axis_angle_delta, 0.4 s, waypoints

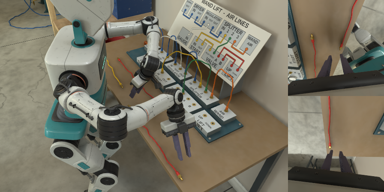R 501 -346 896, 23 -36 -90, 91 40 7, 27. L 283 35 894, -32 28 -91, -63 -78 -2, 35. Base. Camera 344 -983 1783, -1 75 -67, 100 2 0

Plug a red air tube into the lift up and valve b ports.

right position: -2.3 -3.0 -1.6; rotation: -0.94 -0.08 0.32 11.2
left position: -2.0 -3.4 -1.6; rotation: 0.55 0.83 -0.12 10.2
